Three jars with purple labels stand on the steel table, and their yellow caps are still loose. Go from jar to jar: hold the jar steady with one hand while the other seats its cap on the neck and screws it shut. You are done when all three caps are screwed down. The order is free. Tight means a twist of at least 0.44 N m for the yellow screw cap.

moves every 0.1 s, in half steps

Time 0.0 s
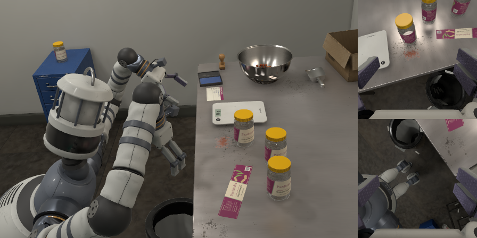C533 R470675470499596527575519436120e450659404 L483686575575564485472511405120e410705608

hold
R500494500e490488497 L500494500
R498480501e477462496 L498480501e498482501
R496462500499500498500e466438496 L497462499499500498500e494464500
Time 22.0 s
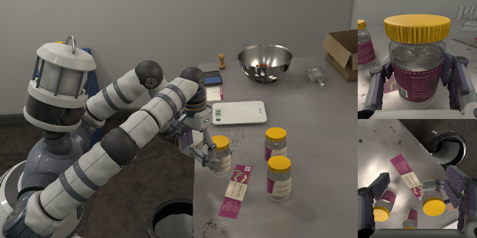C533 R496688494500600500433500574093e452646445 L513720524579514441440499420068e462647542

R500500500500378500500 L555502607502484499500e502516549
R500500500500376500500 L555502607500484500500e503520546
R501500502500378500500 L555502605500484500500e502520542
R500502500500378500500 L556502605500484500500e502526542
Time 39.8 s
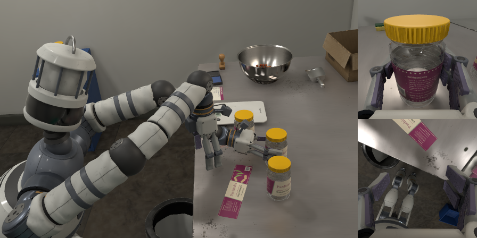C533 R501689488500600500539500408093e456651442 L563727540594514469469500405067e470666544

hold
hold
L500504500500500500535
hold
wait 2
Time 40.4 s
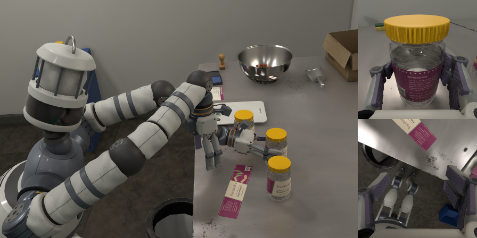C533 R501689488500600500539500408093e456651442 L563727540594514469469500405067e470666544

hold
hold
hold
hold
L500498500
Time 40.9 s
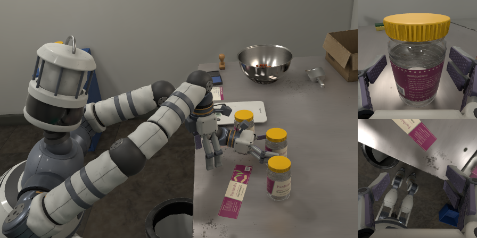C533 R501689488500600500539500408093e456651442 L563728540594514469469500405102e470667544

L496488500
L490474502
L481452505
L473432508
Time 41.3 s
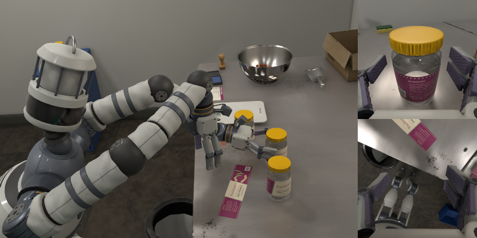C533 R501689488500600500539500408093e456651442 L560721541594514469469500405102e468661544

L468418511e467420498
L465414510e462420496
L465418503e459426495
L464426491498502501500e458432491
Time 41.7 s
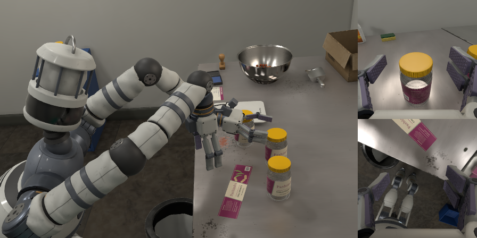C533 R501689488500600500539500408093e456651442 L554707542594514469469500405102e461646543

L466442462500508500500
L463460433500512500500
L461492417500512500500
L457516414500512500500
